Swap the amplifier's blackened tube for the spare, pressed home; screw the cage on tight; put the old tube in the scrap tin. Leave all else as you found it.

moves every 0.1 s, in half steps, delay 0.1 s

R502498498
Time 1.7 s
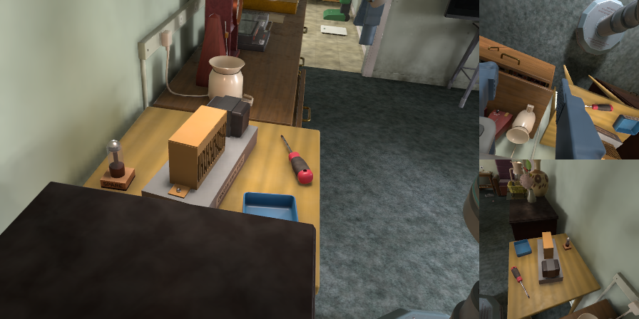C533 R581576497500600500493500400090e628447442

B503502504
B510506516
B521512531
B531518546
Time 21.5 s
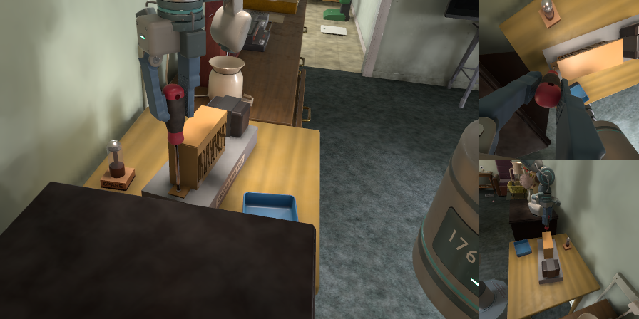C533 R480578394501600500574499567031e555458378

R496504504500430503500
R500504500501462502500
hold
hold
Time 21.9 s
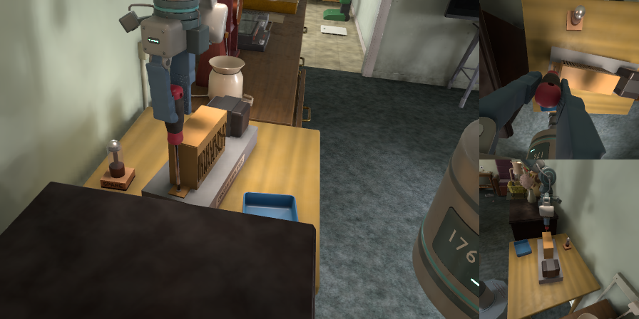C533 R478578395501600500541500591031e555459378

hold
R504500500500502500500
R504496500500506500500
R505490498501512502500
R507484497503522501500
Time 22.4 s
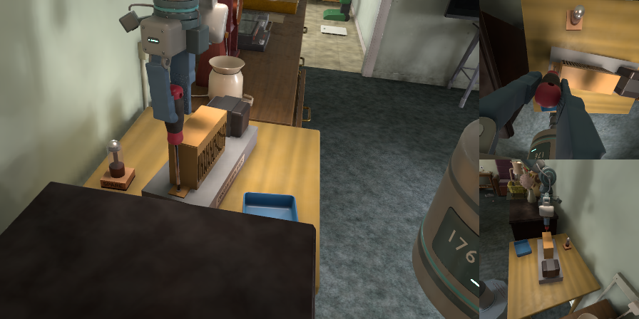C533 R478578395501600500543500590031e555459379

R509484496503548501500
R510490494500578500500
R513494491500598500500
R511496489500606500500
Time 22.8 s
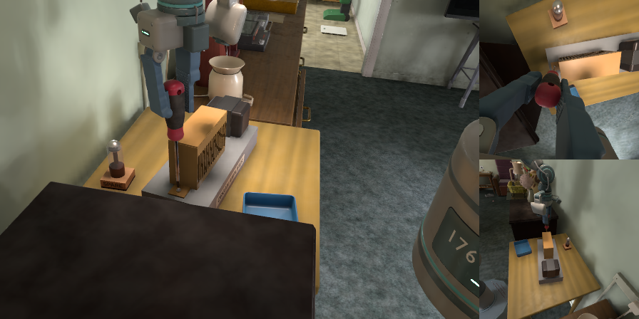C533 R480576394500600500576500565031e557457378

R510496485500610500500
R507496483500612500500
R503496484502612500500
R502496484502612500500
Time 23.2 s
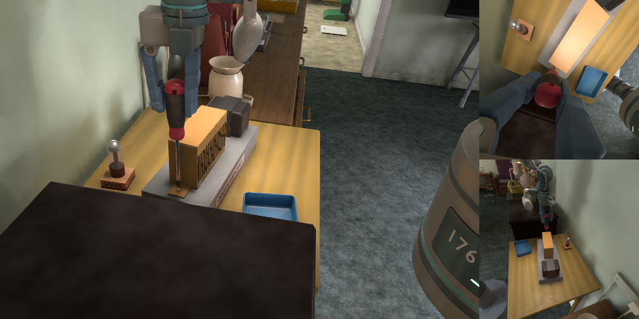C533 R481576391500600500599500489031e558456377

R499496486500612500500
R496496486500614500500
R492498489500614500500
R490498491501612501500
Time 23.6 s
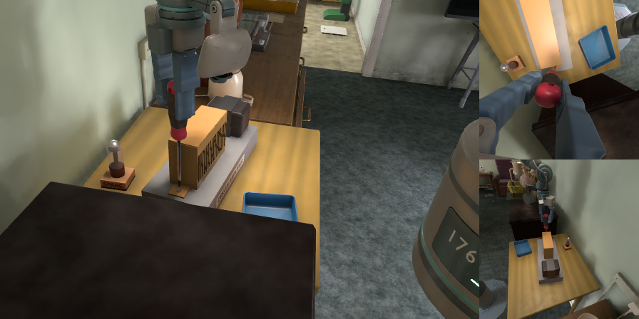C533 R480576388501600500559499419031e557456375

R490496494502612501500
R489496494502612501500
R488496499502612500500
R488496501502612502500
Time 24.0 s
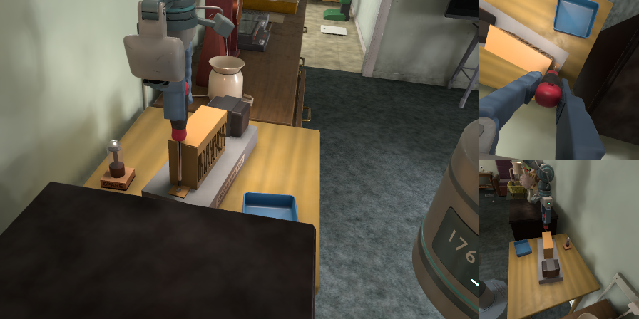C533 R477576387501600500481500402031e555458375

R489496505502612501500
R490496508501614502500
R493498511501614502500
R496498512502612501500
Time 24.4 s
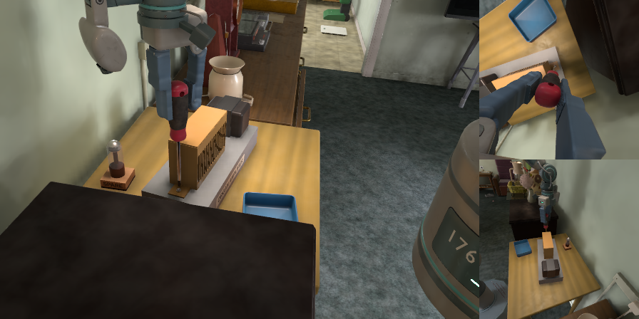C533 R474576388501600500415500448031e554460375

R498496513502612501500
R501494513502608500500
R504496510502590500500
R503496508502566500500
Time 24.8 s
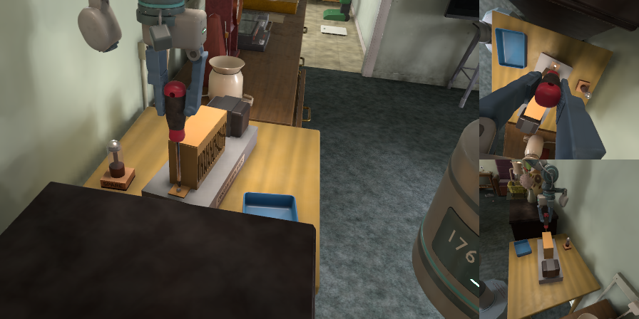C533 R474576391500600500403500524031e553460377

R503496503502536499500
hold
hold
hold
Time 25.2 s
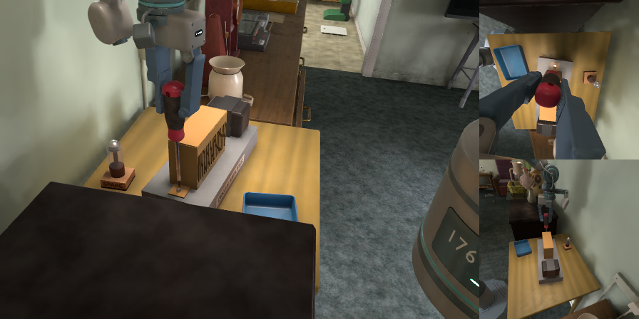C533 R474576392501600500411500546031e553461377

hold
R504500498
R504504498
R504508498
R504510498498496501500
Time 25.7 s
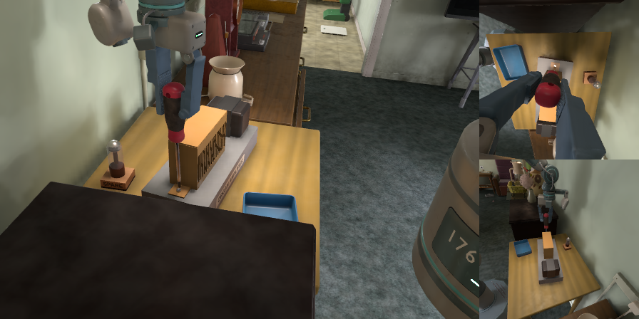C533 R474577392501600500411500545031e553461377

R502508495498470501500
R503506492500438500500
R503506486500408500500
R506506484500390500500
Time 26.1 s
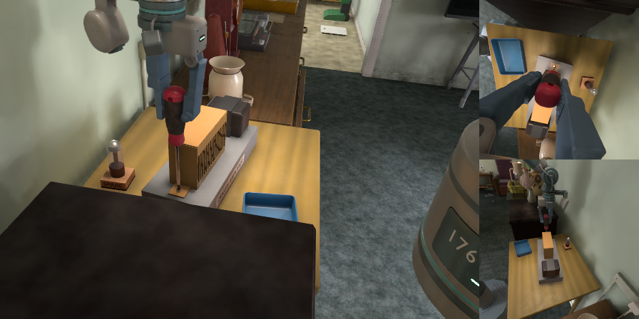C533 R474578391500600500403500525031e552461377

R509506485500382500500
R512506488498380500500
R515506488498380499500
R516506489500378500500
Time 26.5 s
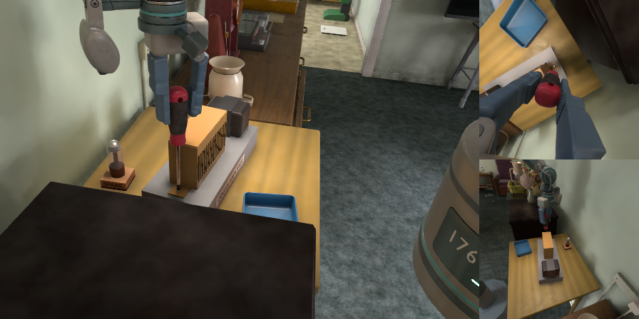C533 R475578388500600500416500445031e553460376

R518506493500378500500
R520506497500378500500
R520506502500380500500
R519506504500380500500
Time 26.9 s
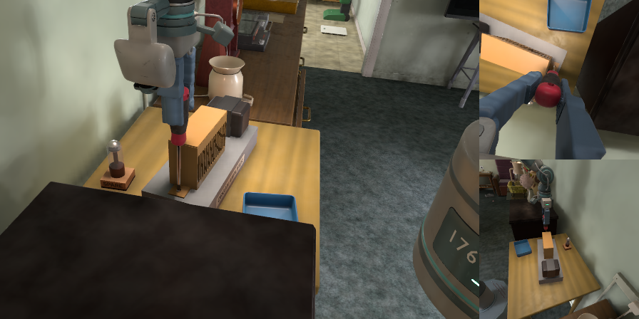C533 R478578387500600499489499401031e555459375

R515506508500378498500
R513506511500378500500
R512506512500380500500
R510506513501380501500
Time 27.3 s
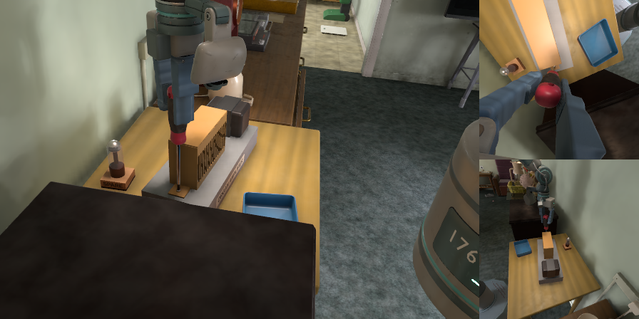C533 R480578388500600499570499428031e556457376

R504506514501378502500
R501506514500378500500
R498506514500380500500
R497506512500380502500
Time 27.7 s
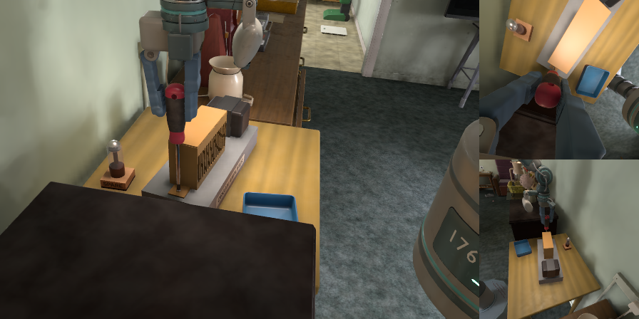C533 R481578392501600499600499508031e556457377

R493506510499380502500
R492504507499388502500
R495500503500420500500
R498494501501458502500
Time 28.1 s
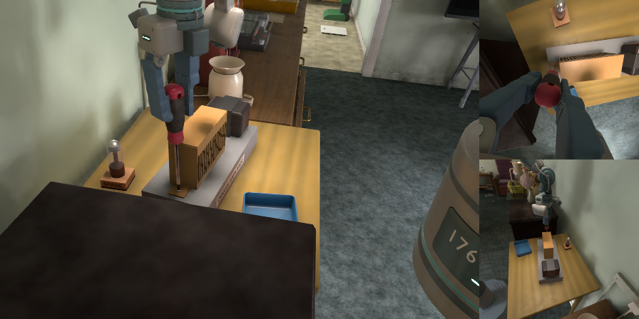C533 R479578394501600500560500580031e555459378

R503488498501496502500
R508482498501530502500
R511484494500568500500
R514490491500598500500
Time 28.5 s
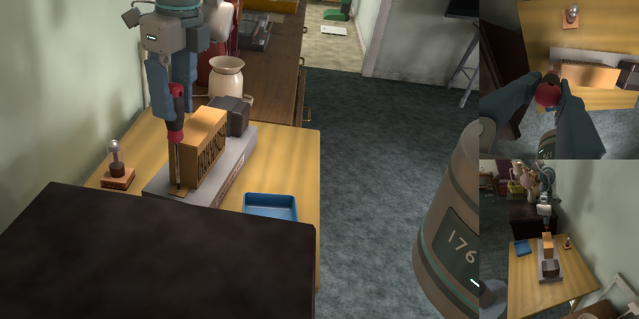C533 R479577394500600500553500585031e556458378

R512496487500614500500
R511498486500618500500
R508496484500618500500
R504496482500620500500
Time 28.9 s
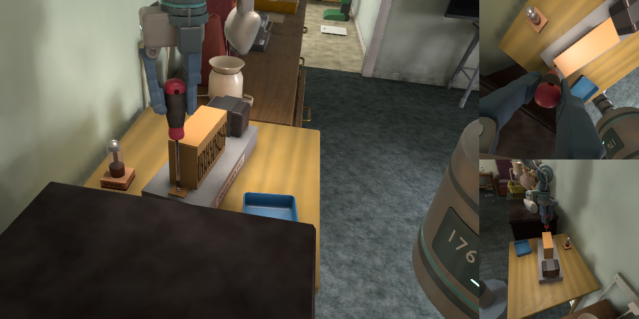C533 R481576392500600500597500522031e557456377

R500496482502620500500
R497498484502620500500
R494496487500620500500
R491496489500620500500
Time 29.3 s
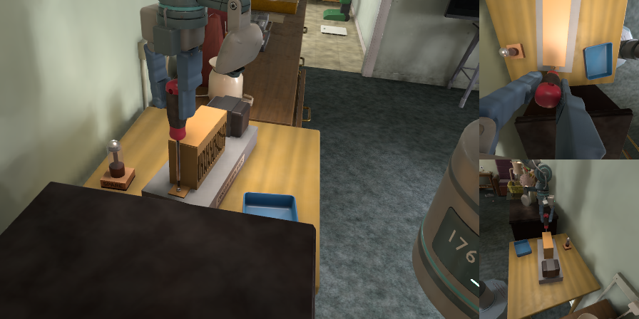C533 R481576389501600500579500439031e557456375

R489496491502618501500
R488498492502618501500
R488498497501620502500
R488496501500620502500
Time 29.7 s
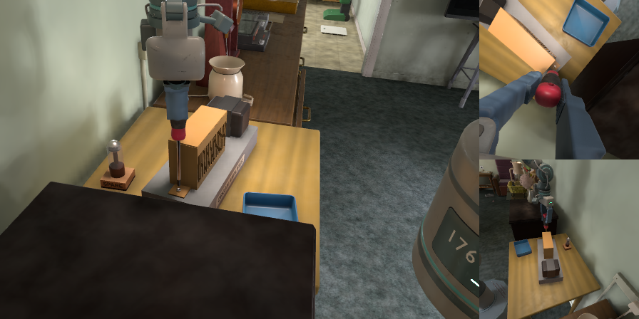C533 R478576387501600500505500400031e556457375

R489494504500620502500
R490496507502620499500
R491498509503620500500
R493498510501620501500
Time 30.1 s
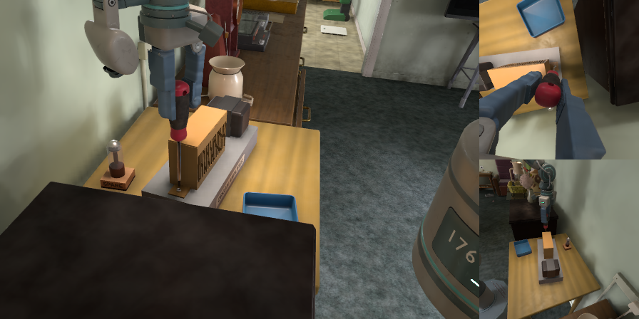C533 R475576388500600500426500433031e554459375

R497496514502620501500
R500494515502616501500
R503496512502594500500
R505496507502568500500
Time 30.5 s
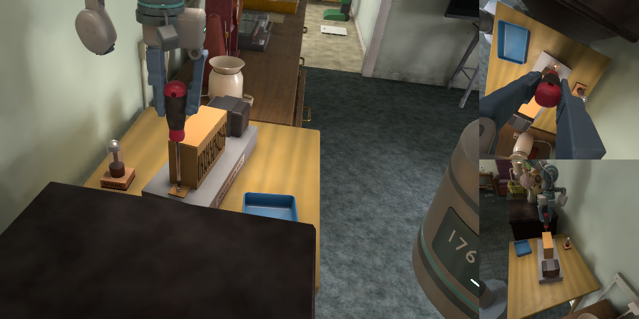C533 R474576390500600500400500504031e553460376

R505496503500538500500
R503496501
hold
R502496499500500500500
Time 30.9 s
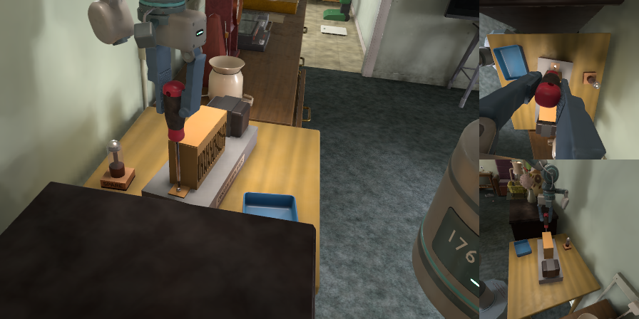C533 R474576392500600500411500545031e553460377

R504496498
hold
R504500498
R502502499
R502508499
R502510499500494500500
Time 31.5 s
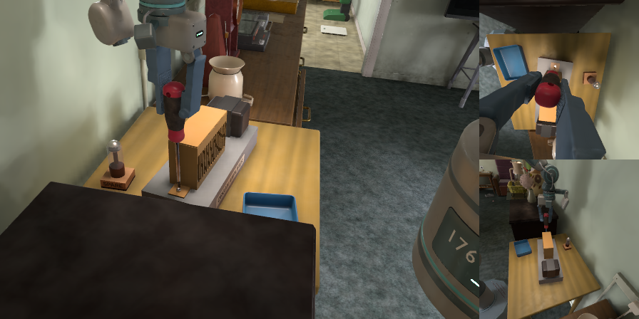C533 R474577392500600500411500545031e553461377

R502510495500470500500
R502506490500440500500
R503506486501410502500
R507506486500390500500
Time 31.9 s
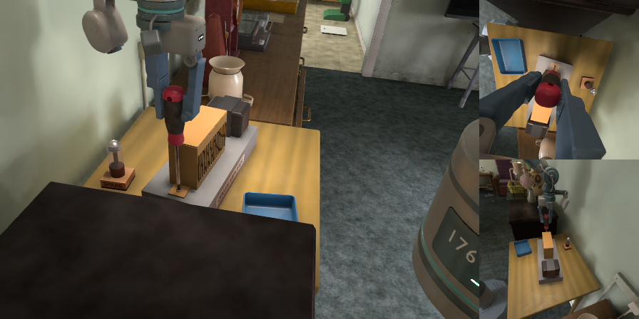C533 R473578391500600500405501531031e552462377

R509506485498382500500
R512506488498380500500
R515506489500378500500
R517506492500378500500
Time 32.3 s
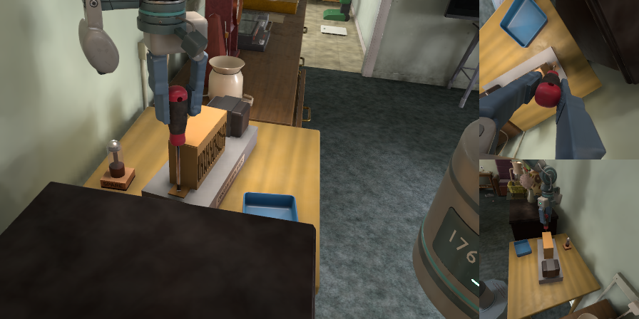C533 R474578388500600500416500445031e553461375

R518506496500380500500
R518506498500380500500
R518506502500380500500
R517506504500378500500
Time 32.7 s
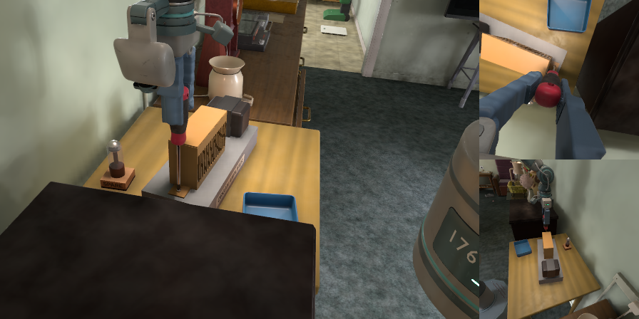C533 R477578387500600499489499401031e554459375

R515506508502378500500
R513506511502380501500
R512506515501380503500
R509506517500380503500
